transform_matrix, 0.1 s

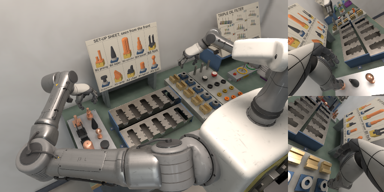R 689 -350 183, 21 -6 -98, 29 96 0, 66, tips 12 10 134, 26 92 135, 6 92 135, -11 43 71. L 665 306 204, 0 0 -100, -27 96 0, 48, tips 13 -19 134, 26 -83 135, 6 -83 135, -11 -43 72. Base. Camera -81 415 975, 61 -35 -71, -50 -86 0
right matrix: -0.934 0.292 0.207 0.689 0.285 0.956 -0.064 -0.350 -0.217 -0.001 -0.976 0.183; gripper: 0.066; thumb: 0.012 0.010 0.134; index: 0.026 0.092 0.135; middle: 0.006 0.092 0.135; ring: -0.011 0.043 0.071
left matrix: -0.962 -0.272 -0.002 0.665 -0.272 0.962 -0.004 0.306 0.003 -0.003 -1.000 0.204; gripper: 0.048; thumb: 0.013 -0.019 0.134; index: 0.026 -0.083 0.135; middle: 0.006 -0.083 0.135; ring: -0.011 -0.043 0.072
base: 0.000 0.000 0.000

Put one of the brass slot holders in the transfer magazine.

right matrix: -0.958 0.130 0.256 0.720 0.126 0.992 -0.033 -0.329 -0.258 0.000 -0.966 0.144; index: 0.026 0.093 0.135; ring: -0.011 0.043 0.072
left matrix: -0.994 -0.110 -0.004 0.670 -0.110 0.994 -0.004 0.346 0.004 -0.003 -1.000 0.164
